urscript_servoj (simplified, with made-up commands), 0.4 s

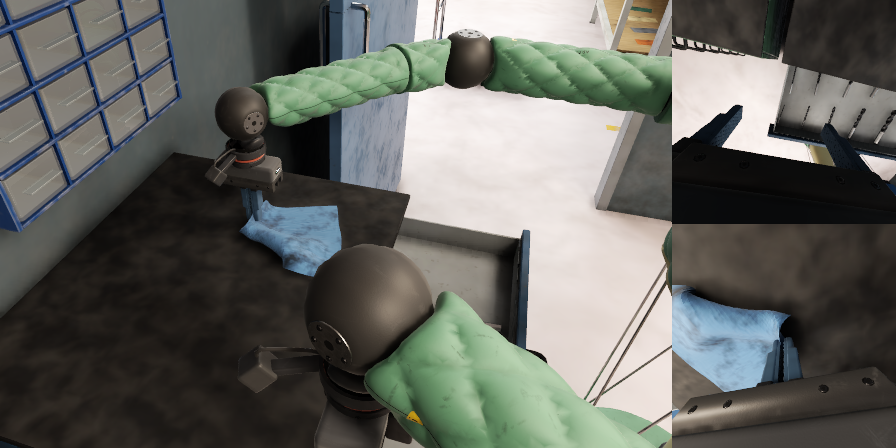R joints 93 4 -90 57 92 -91 -37, 948 147 131, -1 0 -100, 100 0 -1, 3. L joints 139 84 -123 107 99 -104 23, 615 628 273, 0 0 -100, 0 -100 0, 110. Torso joints 653. Camera 565 870 755, 23 -74 -63, -96 -29 1
right: servoj([1.6166, 0.0614, -1.5684, 0.9946, 1.6087, -1.5944, -0.6383])
right: rq_move(248)
left: servoj([2.4331, 1.4616, -2.1452, 1.8715, 1.7302, -1.8111, 0.4030])
left: rq_move(0)
set_torso([0.653])

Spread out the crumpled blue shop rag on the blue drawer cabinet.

right: servoj([1.6222, 0.0290, -1.5768, 0.9078, 1.6144, -1.5853, -0.6910])
right: rq_move(115)
left: servoj([2.4350, 1.4611, -2.1435, 1.8717, 1.7317, -1.8141, 0.4043])
set_torso([0.651])
